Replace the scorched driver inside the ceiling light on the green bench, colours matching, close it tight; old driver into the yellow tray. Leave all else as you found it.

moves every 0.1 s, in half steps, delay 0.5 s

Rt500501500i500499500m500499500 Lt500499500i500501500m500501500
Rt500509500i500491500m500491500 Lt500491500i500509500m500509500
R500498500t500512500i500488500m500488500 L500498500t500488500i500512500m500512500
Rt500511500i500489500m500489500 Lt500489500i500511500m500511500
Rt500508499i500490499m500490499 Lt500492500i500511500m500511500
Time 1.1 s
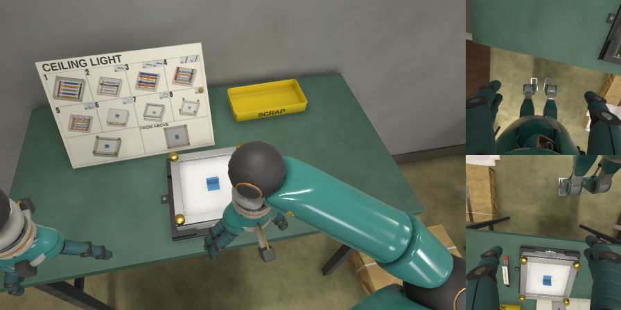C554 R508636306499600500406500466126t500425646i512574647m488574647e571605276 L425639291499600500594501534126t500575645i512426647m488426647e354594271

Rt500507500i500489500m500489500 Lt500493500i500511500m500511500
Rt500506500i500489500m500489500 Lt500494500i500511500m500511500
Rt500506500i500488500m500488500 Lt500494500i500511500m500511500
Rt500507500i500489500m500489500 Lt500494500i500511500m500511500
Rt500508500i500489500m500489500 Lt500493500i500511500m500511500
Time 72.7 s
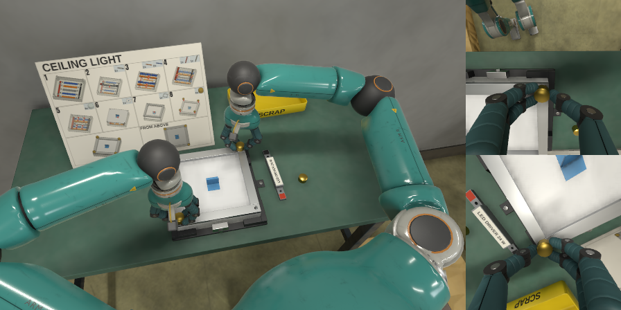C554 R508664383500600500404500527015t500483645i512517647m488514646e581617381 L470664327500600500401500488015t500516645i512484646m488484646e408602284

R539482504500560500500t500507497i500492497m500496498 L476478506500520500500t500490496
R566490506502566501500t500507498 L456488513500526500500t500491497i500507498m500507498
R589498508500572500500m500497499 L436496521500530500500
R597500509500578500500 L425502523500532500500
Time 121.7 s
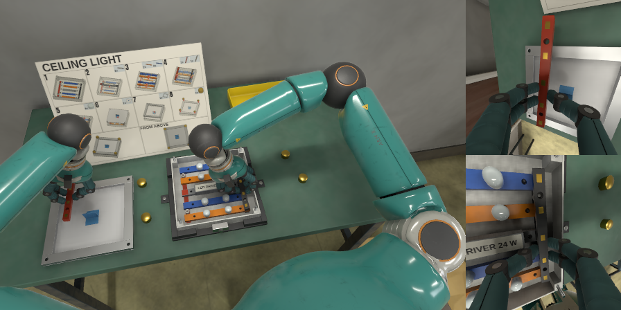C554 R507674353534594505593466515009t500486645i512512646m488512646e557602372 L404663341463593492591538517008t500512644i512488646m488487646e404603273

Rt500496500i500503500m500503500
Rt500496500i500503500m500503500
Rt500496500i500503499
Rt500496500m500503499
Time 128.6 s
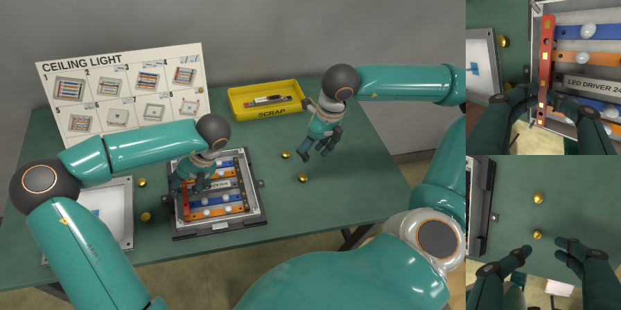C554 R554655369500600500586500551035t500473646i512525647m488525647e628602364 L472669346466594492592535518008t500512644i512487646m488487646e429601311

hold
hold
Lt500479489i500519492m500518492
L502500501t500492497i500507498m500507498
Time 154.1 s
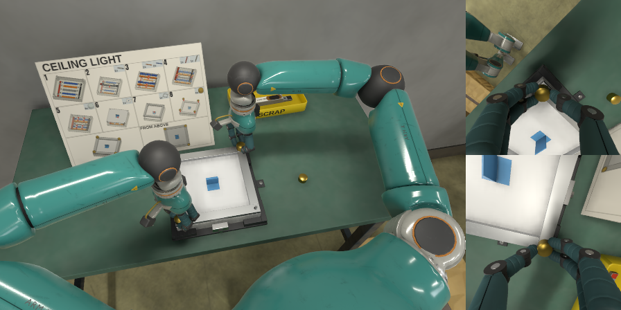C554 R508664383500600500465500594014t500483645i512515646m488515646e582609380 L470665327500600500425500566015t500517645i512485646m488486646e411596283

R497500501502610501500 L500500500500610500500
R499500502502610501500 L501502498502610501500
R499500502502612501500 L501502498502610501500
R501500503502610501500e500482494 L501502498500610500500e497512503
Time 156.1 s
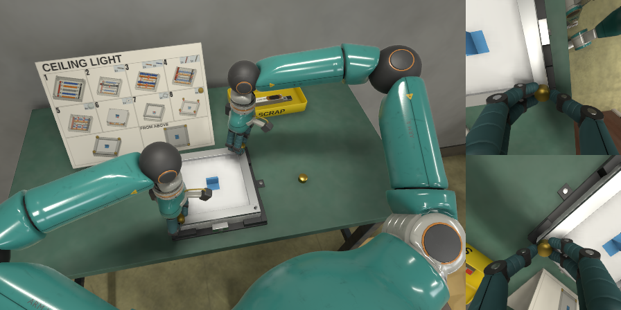C554 R507665384499600500432499427014t500484645i512516646m488515646e580592373 L470665327500600500475500403015t500517645i512484646m488486646e407609286

R501500498500502500500t500498500i500502500m500502500 L500500500500502500500t500503500i500498500m500499500
R501498498500488500500t500497500i500503500m500503500 L501500498500488500500t500504500i500497500m500498500
R500496500500478500500t500496500i500504500m500504500 L501498498500478500500t500505500i500497500m500497500
R500496500500468500500t500494500i500506500m500507500 L500496500500468500500t500505500i500494499m500493499
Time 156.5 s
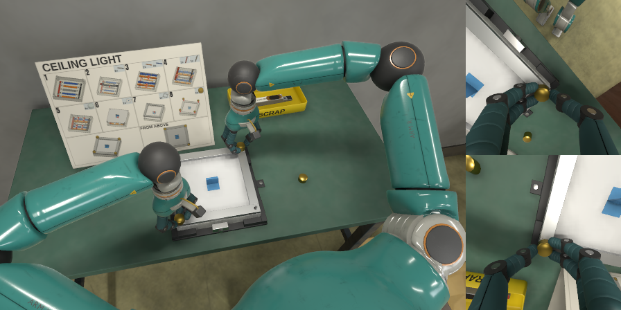C554 R508665384499600500409499458015t500484645i512516646m488515646e580590372 L470665327500600500440500420015t500517645i512484647m488485646e407610286

R500498500500438500500m500506500 L500496500500438500500i500496499m500493499
R498500499498406499500i500503500m500503500e500512506 L502498501500408500500i500497500m500495500e503486497
R497500501499394497500 L502500501499394497500m500499500
R497500501500390500500 L502500501501390498500
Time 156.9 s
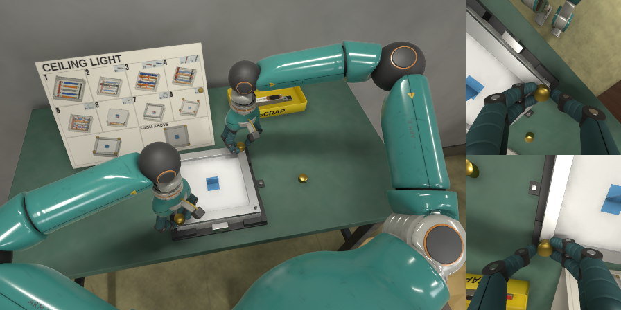C554 R508664384499600500410499457021t500481646i512519647m488518647e580590372 L470665326500600500441500419021t500520645i512481647m488482647e407610286

R498500499500390500500 L500500500500390500500m500501500e503484497
R498500499498390499500 L502500501500392500500
R498500499498390499500 L502500501501390498500
R498502499500392500500e500514504 L502500501501390498500e503486497
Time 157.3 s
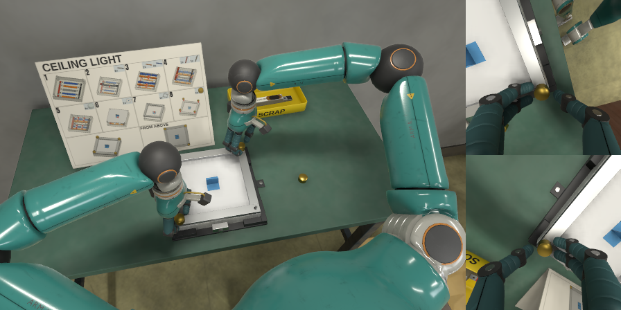C554 R508664384500600500444500417031t500475646i512524647m488524647e581592373 L470664326499600500490500400031t500524645i512477646m488476646e407609286

R498500499500390500500 L499500502500390500500
R499500497498390499500 L499500502500392500500
R500500500498390499500 L501500503499390497500e505486498
R500500500500390500500e500512504 L501500503499390497500
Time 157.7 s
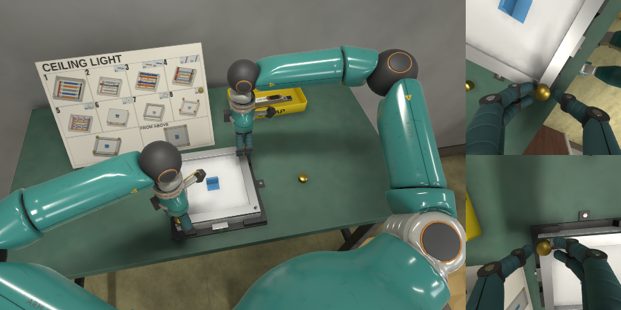C554 R507664384500600500533500406031t500475646i512524647m488524647e581598376 L471664327500600500574500433031t500524645i512476647m488476646e408606285

R499500497500390500500 L500498500500390500500
R499500497498392499500 L498500499500390500500
R501500498498390499500e500510504 L497502501500388500500e505488498
R501500498500390500500 L499500502500390500500
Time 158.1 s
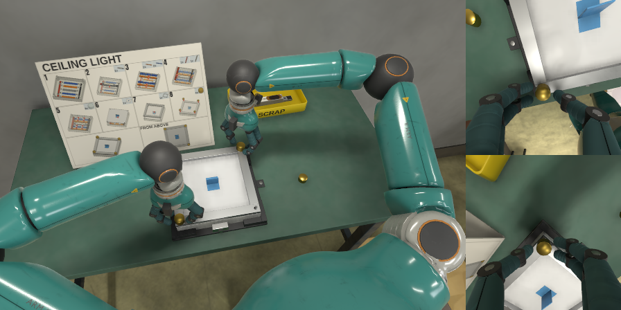C554 R507664383500600500592500460031t500475646i512524647m488524647e581601377 L471664327500600500600500508031t500524645i512476647m488476646e409602285

R501500498500390500500 L500498500501392498500
R500500500498390499500 L500500500501390498500e504488495
R500500500498390499500 L497500501498390499500
R503500499500390500500e501508503 L497500501498390499500
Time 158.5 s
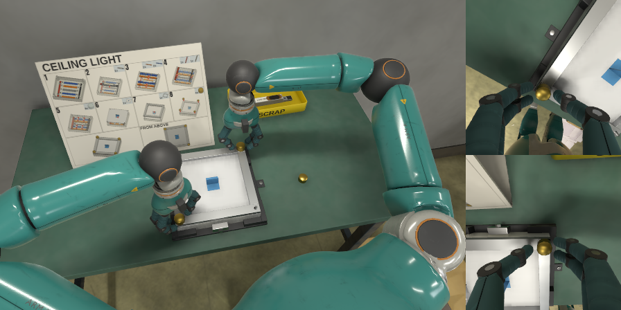C554 R507664383500600500591500541031t500475646i512524647m488524647e581604378 L470665327500600500560500580031t500524645i512476647m488476646e409600284

R503500499500390500500 L498500499500390500500
R502500501498388499500 L499500497500390500500e503484493
R502502501498388499500 L500500500501390498500
R500500500498390499500t500505500i500495500m500496500e499508502 L500500500501390498500t500496500i500505499m500503500
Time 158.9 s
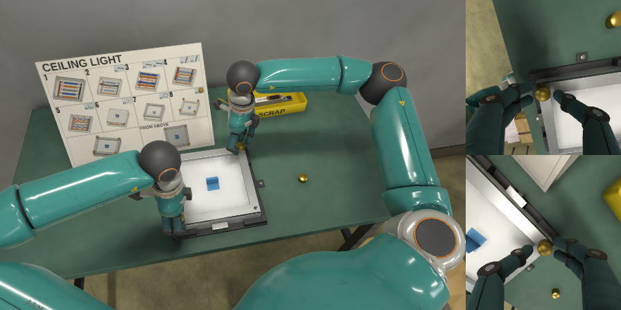C554 R507664383500600500532500595031t500475646i512524647m488524647e581607379 L470664327500600500483500599031t500524645i512476647m488476646e410597283

R499502502500390500500m500495500 L499502497498390499500i500505499m500504500
R499502502500396500500t500505500i500495500m500495500 L501502498498396499500t500496500i500505500e505486498
R502504501501430498500t500505500i500495500m500495500 L500504500500428500500t500496500i500504500m500504500
R500504500500464500500t500505500i500495500m500495500 L500502500500462500500t500496500i500504500m500504500
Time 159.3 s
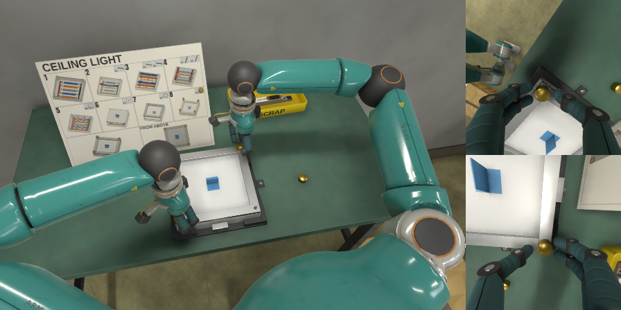C554 R508664383500600500452500588031t500475646i512524647m488524647e582609380 L470664327500600500416500554031t500524645i512476647m488476646e411595282

R500502500500482500500t500503500i500495500m500495500 L500502500500482500500t500496500i500505500m500504500
R499500502500490500500t500500499i500494500m500500499 L500502500500490500500t500501500m500504500
R499502502500494500500t500504499i500497499m500497499 Lt500495498i500503499m500503499
R500502500t500511496i500494497m500493497 Lt500489495i500507497m500507497
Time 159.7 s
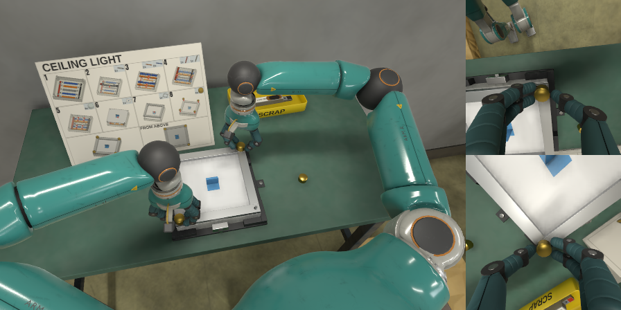C554 R508664383500600500406500535021t500481646i512518647m488519647e582611380 L470665327499600500401499486022t500520645i512481646m488480646e412592282

Rt500514495i500492496m500490497 Lt500483493i500511495m500511495
Lt500485494m500510496
R499500502500502500500 Lt500485494
R499500502500504500500 L500498500500504500500
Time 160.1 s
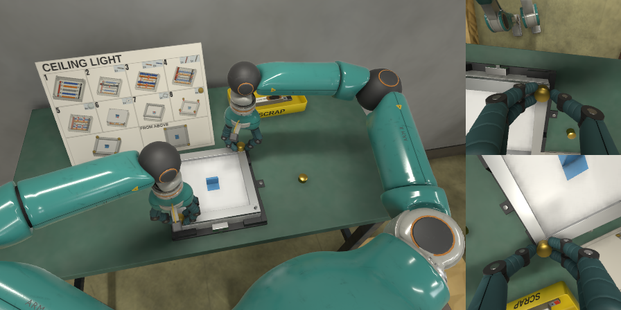C554 R508664383500600500404500526018t500481646i512515647m488517647e582612380 L470665327500600500403500477018t500519646i512484647m488483647e412592282

R500500500500508500500 L500500500500508500500
R500500500500514500500t500514495i500491497m500490497 L500500500500512500500m500510496
R500500500500522500500t500512495i500493497m500491497 L500498500500524500500
R500500500500556500500e499488497 L499500502500556500500
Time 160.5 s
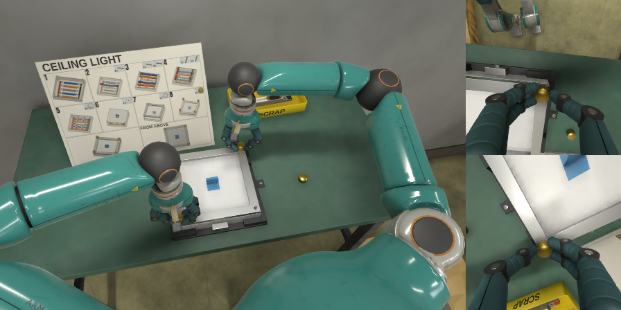C554 R508665383500600500403500526015t500483645i512514646m488516646e582612380 L470665327499600500403499477015t500516644i512485646m488484646e412592282

R500500500500590500500 L501500503500590500500
R500500500502608501500 L501500503502608501500e497510503
R498500499502610501500 L502500501502610501500
R500500500502610501500t500512495i500492497m500490496 L502500501500610500500
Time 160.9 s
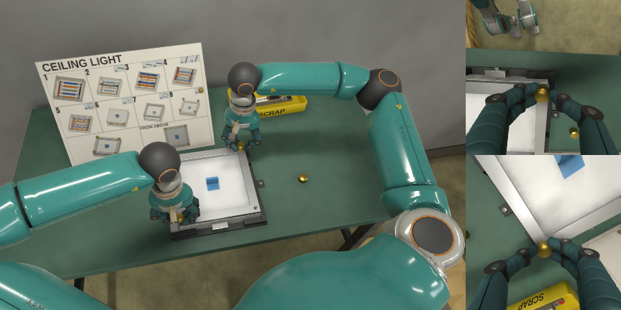C554 R508665383500600500406500534015t500483645i512514646m488516647e582612380 L470665327500600500401500485015t500516644i512485646m488484646e412593282

R500500500500610500500t500511496m500490497e500486496 L502500501499610502500e498508506
R500500500500610500500 L503500499501610503500
R500500500502610501500t500513495i500491497m500489496 L503500499502610501500
R500500500502612501500t500515494i500490496m500487495 L503500499500610500500e499510504
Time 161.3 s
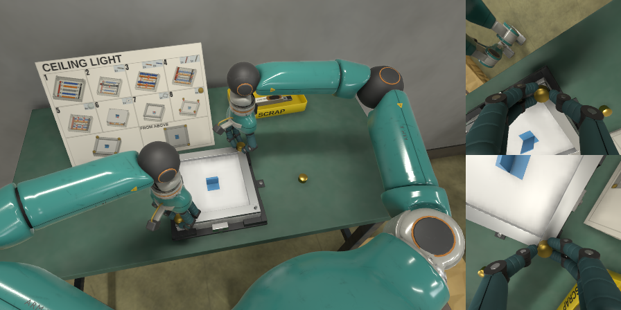C554 R507665383500600500447500585015t500483645i512515646m488516647e582610380 L470665327500600500413500549015t500516644i512485646m488484646e411595282

R500500500502610501500t500516493i500488496m500486495 L503500499499610502500
R502500501502610501500t500514494i500490496m500488495e500484496 L501500496499610502500
R501500498500610500500t500516493i500489496m500487495 L501500496500610500500
R501500498500610500500 L501500496500612500500
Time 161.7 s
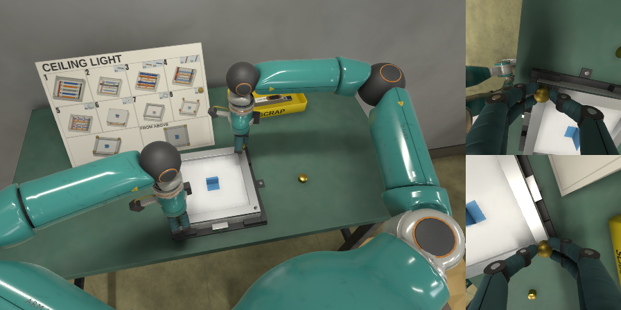C554 R507665383500600500526500597015t500483645i512515646m488517647e581607379 L470665327500600501477499597015t500516645i512485646m488484645e410597283

R501500498502610501500e500484494 L500500496499610502500e496508500
R501500498502610501500 L500500496499610502500
R501500498502610501500 L500500496500610500500
R501500498500610500500 L497500497500610500500e497512501
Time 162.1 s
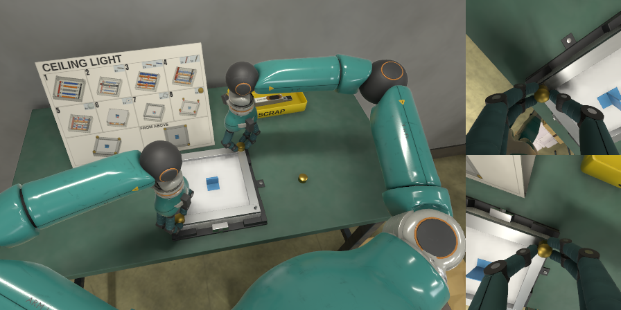C554 R507665383500600500589500546015t500484645i512514646m488516646e581605378 L471665327500600500556500583015t500516645i512485646m488484645e410599284

R501500498500610500500 L497500497502608501500
R501500498502610501500e501480492 L497500497502610501500
R501500498502608501500 L497500497499610502500e496510500
R501500498502610501500 L497500497499610502500
